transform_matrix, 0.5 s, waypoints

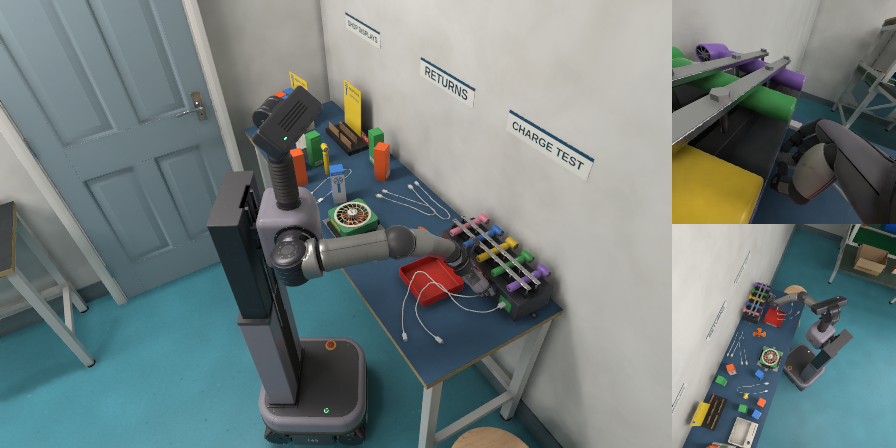R 646 0 38, 49 24 -84, 40 -92 -3, 4, tips 10 28 89, 15 53 92, 5 37 57, -8 34 51. Base. Camera 302 -960 1260, -10 72 -69, 99 5 -9
matrix: 0.774 0.401 0.490 0.646 0.321 -0.915 0.243 0.000 0.546 -0.031 -0.837 0.038; gripper: 0.004; thumb: 0.010 0.028 0.089; index: 0.015 0.053 0.092; middle: 0.005 0.037 0.057; ring: -0.008 0.034 0.051
base: 0.000 0.000 0.000

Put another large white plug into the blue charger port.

matrix: 0.750 0.444 0.490 0.625 0.360 -0.896 0.260 -0.011 0.555 -0.019 -0.832 0.072; gripper: 0.020; thumb: 0.017 0.015 0.090; index: 0.014 0.060 0.091; middle: 0.005 0.036 0.063; ring: -0.008 0.034 0.056
